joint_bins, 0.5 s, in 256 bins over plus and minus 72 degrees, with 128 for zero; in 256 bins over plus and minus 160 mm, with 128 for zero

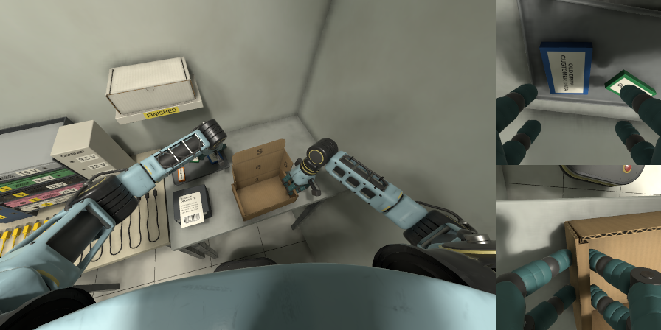R joints 13 44 -34 106 55 -85 -67, 395 -213 850, -3 21 -98, -19 96 21, 5, tips 19 -11 131, 19 10 131, -19 13 131, -19 -9 131. L joints 52 14 -70 71 24 -79 -11, 592 97 885, 43 19 -88, -41 91 0, 70, tips 18 43 131, 19 -43 131, -19 -43 131, -19 43 131. Torso joints 793. Base. Head -7 57. Camera 123 -9 1479, 53 -6 -84, -12 -99 0

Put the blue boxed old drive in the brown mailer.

129 128 128 126 129 128 126 0 128 128 128 128 128 128 128 128 128 128 128 128 128 128 128 128 128 128 128 161 128 128 128 128 128 128 128 128 128 128 128 128 128 128 128 128 128 128
